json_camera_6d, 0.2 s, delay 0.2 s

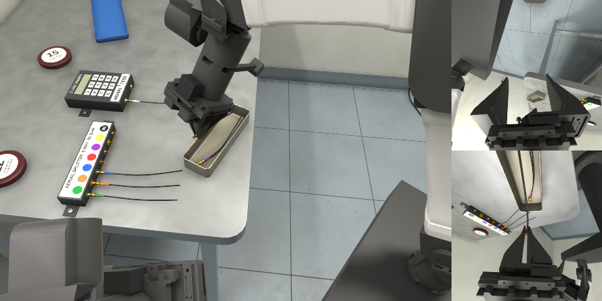R -44 -33 592, -42 75 51, 69 63 -36, 5. L -52 221 383, 35 19 92, -93 16 32, 75. Camera 559, 1 -60 -80
{"right": {"position": [-0.044, -0.033, 0.592], "rotation": [0.594, -0.198, 0.780, 0.687, 0.629, -0.364], "gripper": 0.005}, "left": {"position": [-0.052, 0.221, 0.383], "rotation": [0.089, 0.967, -0.238, -0.933, 0.165, 0.319], "gripper": 0.075}}

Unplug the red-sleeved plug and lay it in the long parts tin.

{"right": {"position": [-0.044, -0.019, 0.615], "rotation": [0.577, -0.205, 0.791, 0.696, 0.630, -0.344], "gripper": 0.000}, "left": {"position": [-0.053, 0.221, 0.383], "rotation": [0.089, 0.967, -0.238, -0.933, 0.164, 0.319], "gripper": 0.075}}
